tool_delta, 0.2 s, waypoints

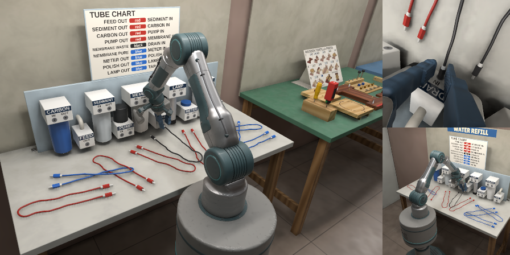R -106 737 1328, 15 93 33, -76 32 -57, 22. Base. Camera 796, 3 49 87, 100 -6 0

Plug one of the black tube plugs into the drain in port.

R528512475488498494510 B500500500
